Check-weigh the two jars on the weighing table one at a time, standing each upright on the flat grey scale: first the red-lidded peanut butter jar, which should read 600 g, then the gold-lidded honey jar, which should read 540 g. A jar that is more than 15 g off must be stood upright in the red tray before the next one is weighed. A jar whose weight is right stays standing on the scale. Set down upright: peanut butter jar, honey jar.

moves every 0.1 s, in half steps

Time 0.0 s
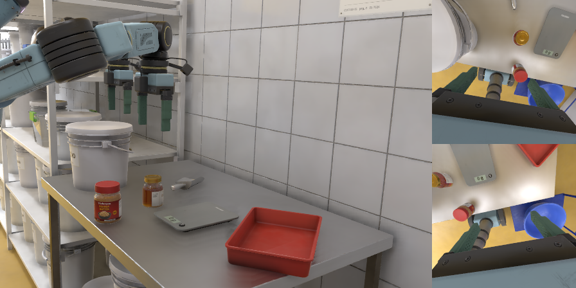C511 R465539504500600500560500420110e441496434 L426538583500600501560500420110e359495615

hold
R489512511502502498500
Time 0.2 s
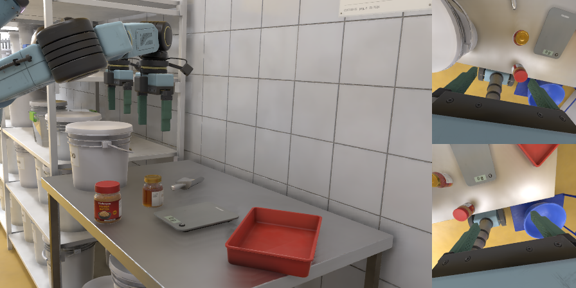C511 R465539504500600500560500420110e441496434 L426538583500600501560500420110e359495615

R471532531505506493500
R452550547507510489500
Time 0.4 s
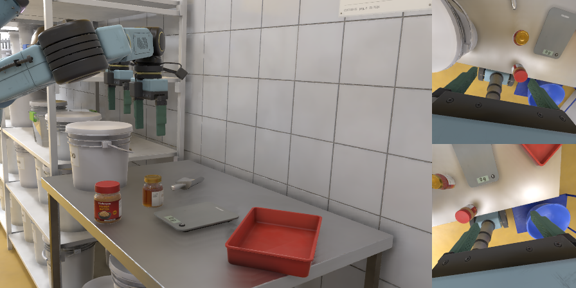C511 R461543508503600502558500418110e441496434 L426538583500600501560500420110e359495615

R441560558509512487500
R438566562509514487500e513494531
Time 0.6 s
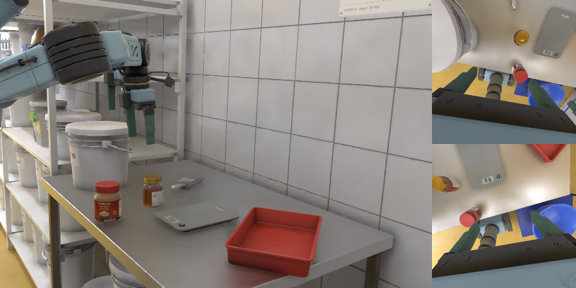C511 R454550515509600505553499416110e442497436 L426538583500600501560500420110e359495615

R440566564509514487500e516488547
R442566568509514487500e520486562
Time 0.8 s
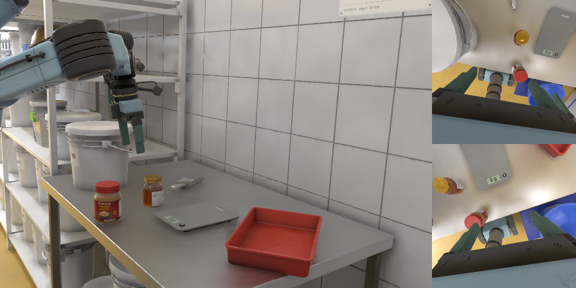C511 R448558521514599507549499413110e444495441 L426538583500600501560500420110e359495615

R444566572509514485500
R444566570509514485500
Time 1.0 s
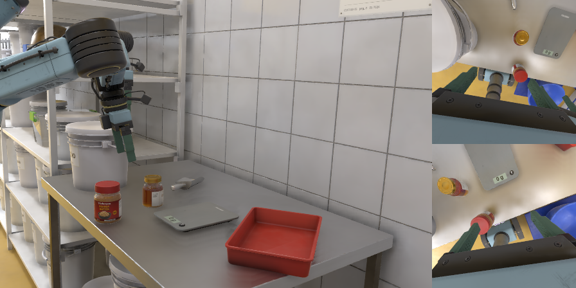C511 R441565529520597509544499410110e446494450 L426538583500600501560501420110e359495615

R442566566509514485500
R437566558509514485500
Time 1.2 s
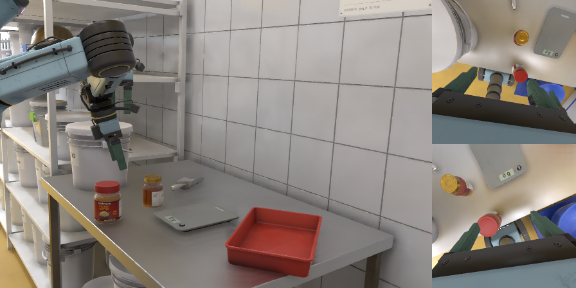C511 R435572536526596511539500408110e449494462 L426538583500600501560500420110e359495615

R433564553507512485500
R436558546505512487500e496514625
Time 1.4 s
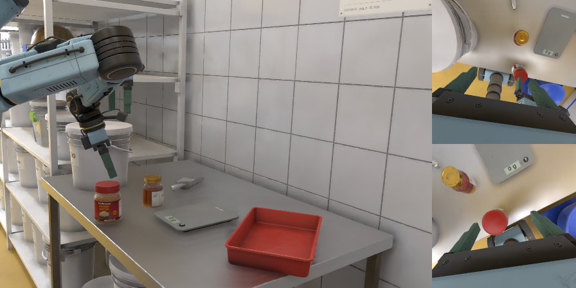C511 R427579541532594511535499406110e449495476 L426538583500600501560500420110e359495615

R449546539505510489500e490516603
R470530525505506493500e490512563
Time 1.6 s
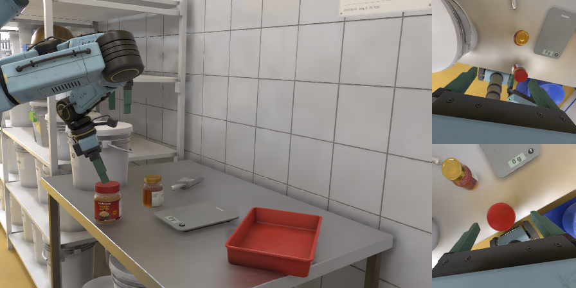C511 R422584545536593512532500405110e448497488 L426538583500600501560500420110e359495615

R489512509502504498500e496508524
hold
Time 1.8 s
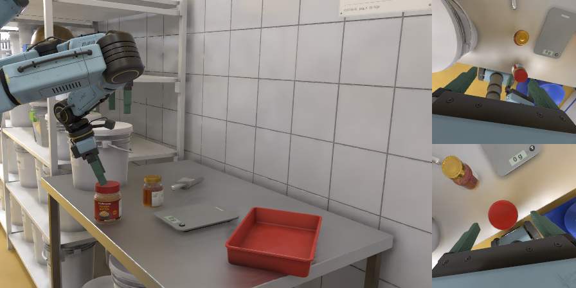C511 R421585546536592512531500405110e447498491 L426538583500600501560500420110e359495615

R500498500500500500500
hold
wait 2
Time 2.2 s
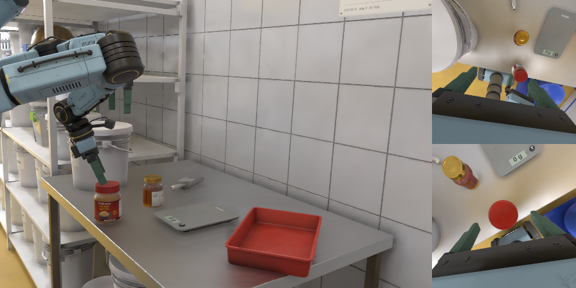C511 R421584546536592512531500405110e447498491 L426538583500600501560500420110e359495615

R502500498
hold
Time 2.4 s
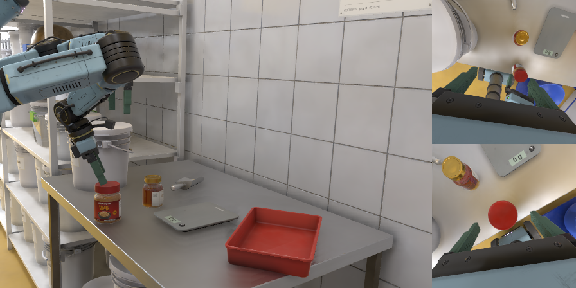C511 R421584545536592512531500405110e447498491 L426538583500600501560500420110e359495615

R502500500
hold
hold
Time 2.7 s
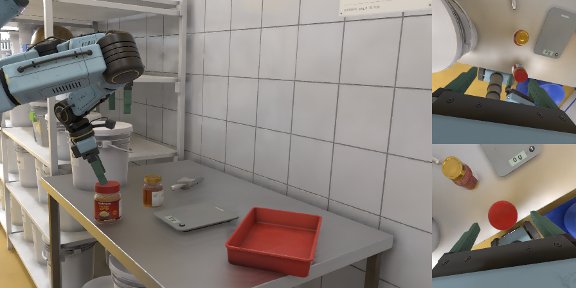C511 R422584545536592512531500405110e447498491 L426538583500600501560500420110e359495615

R509540505
R519580510500500500496
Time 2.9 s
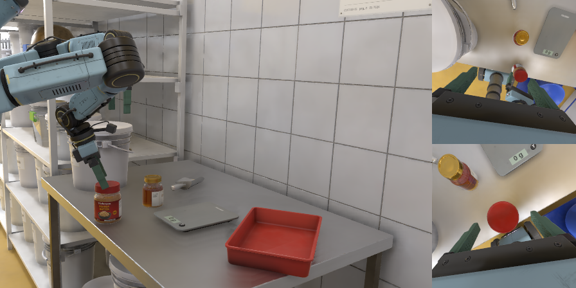C511 R423590546536592512531500405110e448500492 L426538583500600501560500420110e359495615

R523588510
R521570506
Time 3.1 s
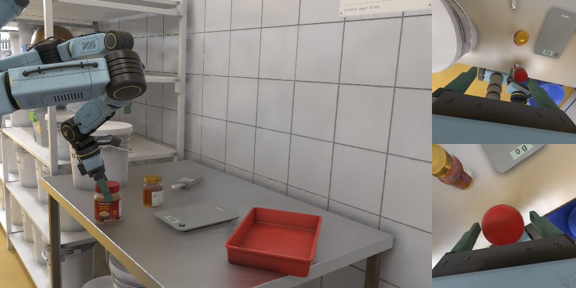C511 R425599547536592512531500405106e449507494 L426538583500600501560500420110e359495615

R510538501
R504512500
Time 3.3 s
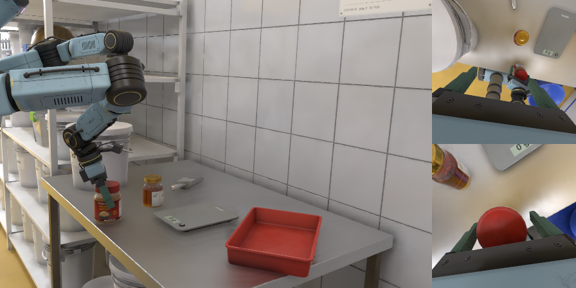C511 R426603547536592512531500405106e449511494 L426538583500600501560500420110e359495615

hold
R500500500500500500460
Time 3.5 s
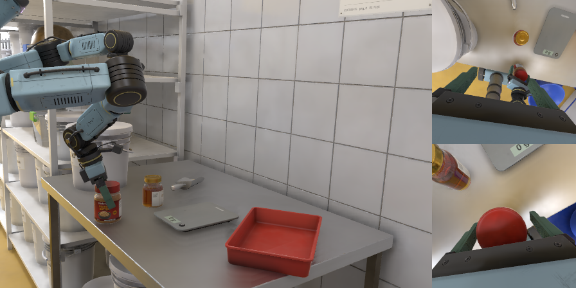C511 R426603547536592512531500405104e449511494 L426538583500600501560500420110e359495615

R500500500500500500460
R500500500500500500460
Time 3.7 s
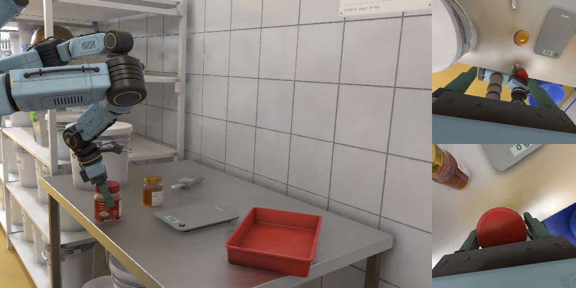C511 R426603547536592512531500405076e449511494 L426538583500600501560500420110e359495615

R500500500500500500460
R500500500500500500490
R500500500500500500490
R500500500500500500490
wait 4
R498500502
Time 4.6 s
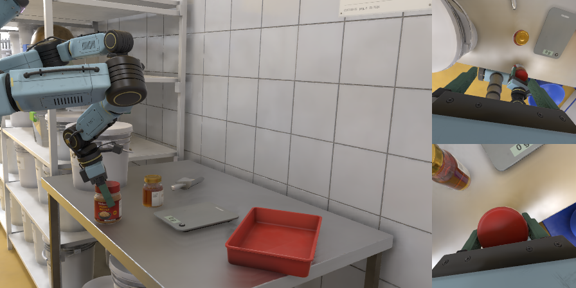C511 R426603547536592512531500405076e449511494 L426538583500600501560500420110e359495615

hold
hold
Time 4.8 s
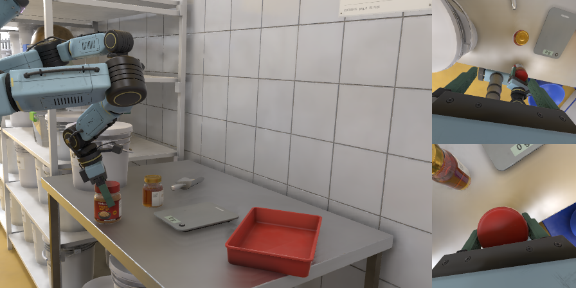C511 R426603548536592512531500405076e449511494 L426538583500600501560500420110e359495615

hold
R500480500
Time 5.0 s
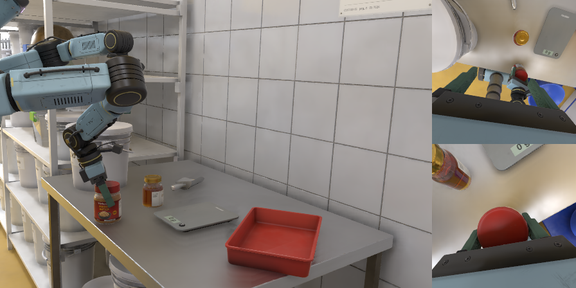C511 R426603548536592512531500405076e449511494 L426538583500600501560500420110e359495615

R500460500
R500438502e495452486
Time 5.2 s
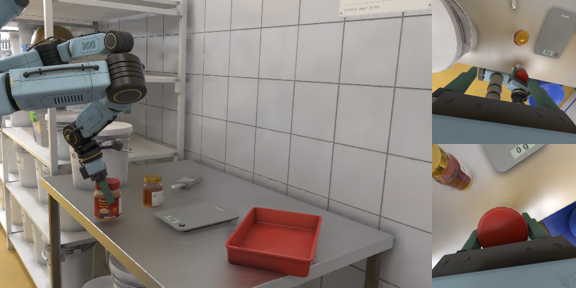C511 R426599548536592512531500405076e449508493 L426538583500600501560500420110e359495615

R498428500e492446483
R498436500e494458482
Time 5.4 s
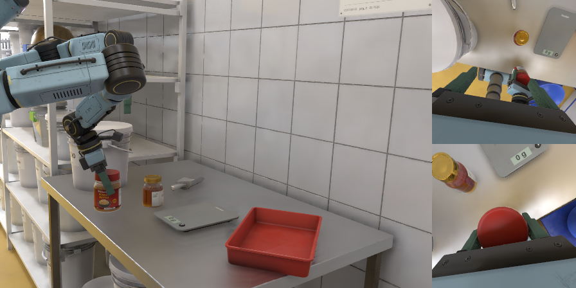C511 R426592548536592512531500405076e448502491 L426538583500600501560500420110e359495615

R500458500e497474486
R500478500e496486496
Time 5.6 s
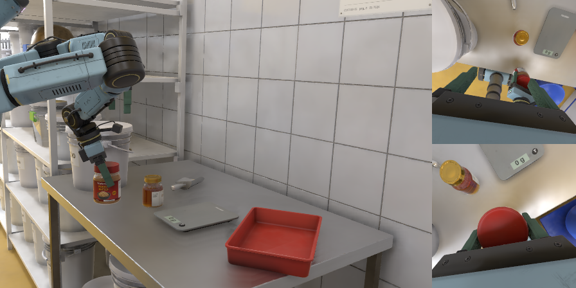C511 R426587547536592512531500405076e448500490 L426538583500600501560500420110e359495615

Re498492498
hold
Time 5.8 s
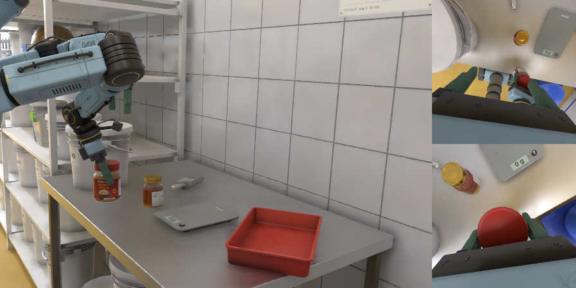C511 R426586548536592512531500405076e448499490 L426538583500600501560500420110e359495615

hold
R532498503
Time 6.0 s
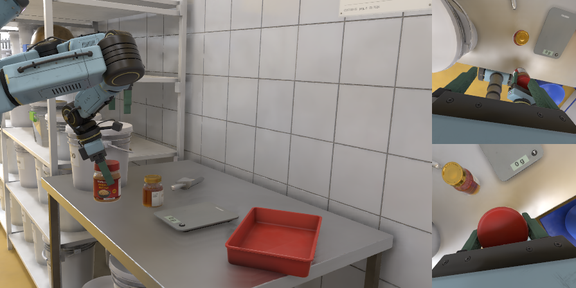C511 R426586548536592512531500405076e448499490 L426538583500600501560500420110e359495615

R567498506
R591496506
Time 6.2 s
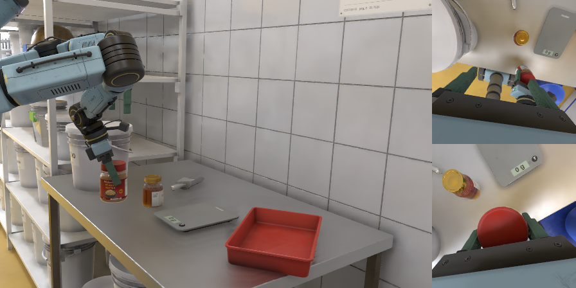C511 R433586548536592512531500405076e449499486 L426538583500600501560500420110e359495615

R601496505
R607496506
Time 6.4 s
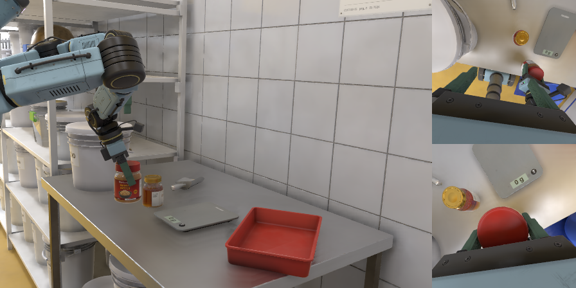C511 R444586549536593512531500405076e450500481 L426538583500600501560500420110e359495615

R609498508e504506478
R607496510
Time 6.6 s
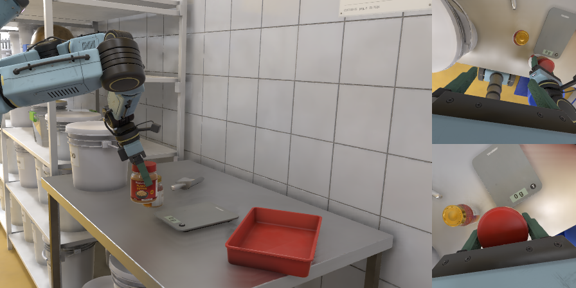C511 R456587550536593512531500405076e451501478 L426538583500600501560500420110e359495615

R608494512500502498500
R606496514
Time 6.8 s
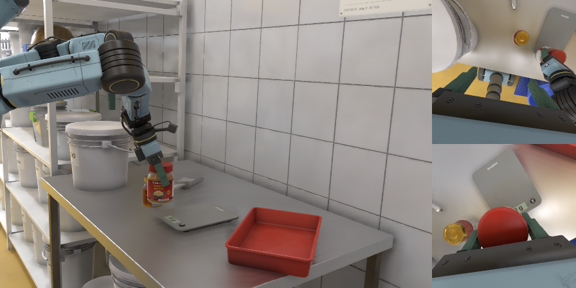C511 R468587552536592511531500405076e451503477 L426538583500600501560500420110e359495615

R606498516
R604504516
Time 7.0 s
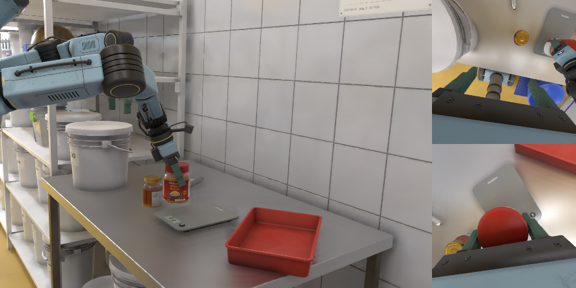C511 R480587553536592511530500405076e452505479 L426538583500600501560500420110e359495615

R598514517
R571532511
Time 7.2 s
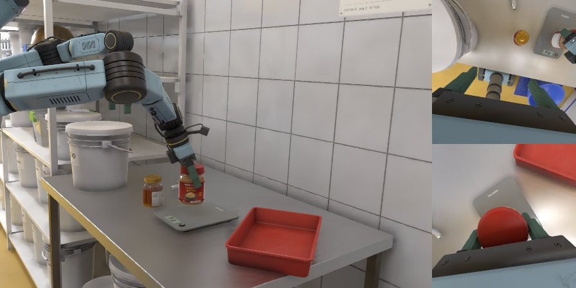C511 R491589555536592511530500405076e452509482 L426538583500600501560500420110e359495615

R541546508
R516542504
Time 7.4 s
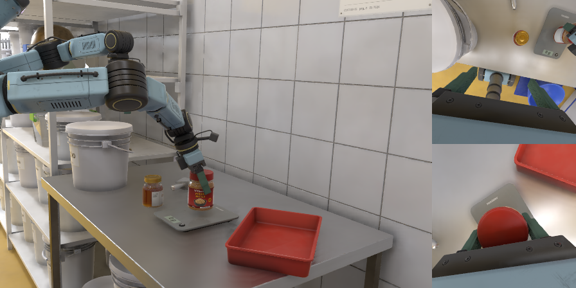C511 R496594556537592512531500405076e452514484 L426538583500600501560500420110e359495615

R502534504500500500526
R498518502
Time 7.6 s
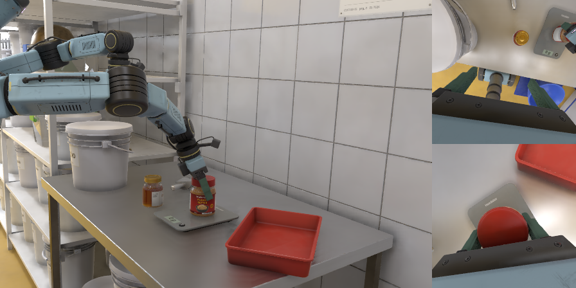C511 R497598556537592512531500405078e452517486 L426538583500600501560500420110e359495615

R496504500
hold
